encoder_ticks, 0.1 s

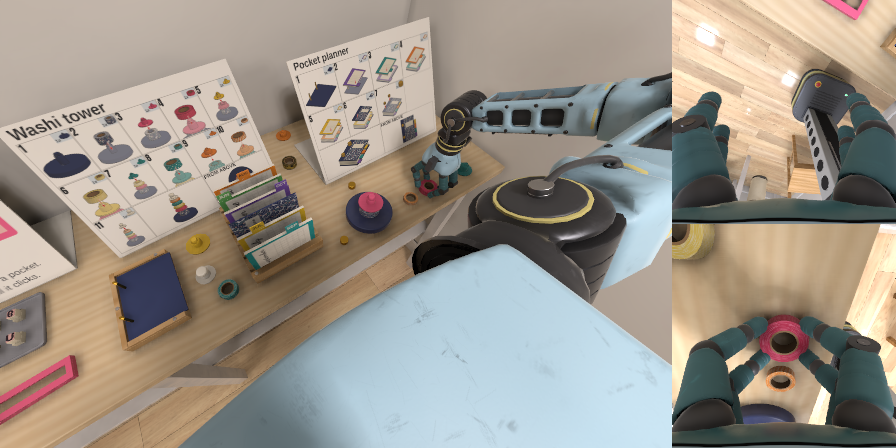R joints 61 108 -91 110 -91 61 3, 284 -527 18, 0 0 -100, -100 3 0, 28, tips 19 -22 130, 19 22 130, -19 23 130, -19 -22 130. L joints 110 111 -83 130 -79 115 -49, 267 432 248, -1 0 -100, 34 -94 -1, 112, tips 19 66 131, 19 -66 131, -19 -66 131, -19 66 131. Torso joints 671. Base. Head -40 59. Camera 103 -44 556, 40 -33 -85, -64 -77 0
2745,3282,1018,3294,1015,2738,2084,28,19,-22,130,19,22,130,-19,23,130,-19,-22,130,3302,3312,1106,3524,1154,3356,1485,112,19,66,131,19,-66,131,-19,-66,131,-19,66,131,671,0,0,2048,1593,2716

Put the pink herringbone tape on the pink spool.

2762,3316,1075,3347,1029,2808,2053,13,19,-15,128,19,11,127,-19,12,127,-19,-12,127,3302,3313,1106,3523,1154,3356,1484,112,19,66,131,19,-66,131,-19,-66,131,-19,66,131,671,0,0,2048,1593,2716
